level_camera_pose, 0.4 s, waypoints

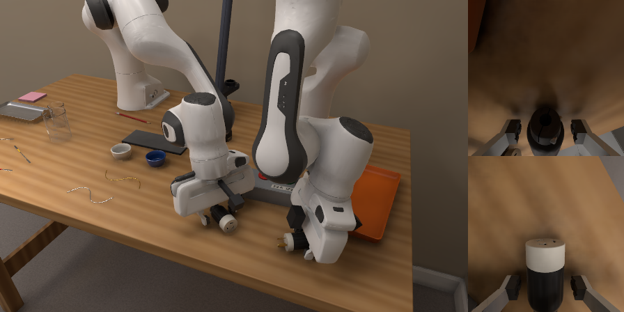R -35 576 645, 13 97 -20, -84 0 -54, 60. L 153 576 558, -24 97 -3, 14 0 -99, 60. Camera 596, 0 54 84, 100 0 0
R491644411513597480416500446060 L538644389476597497514500401060

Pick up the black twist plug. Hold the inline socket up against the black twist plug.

R491644411513597480416500446020 L538644389476597497514500401008
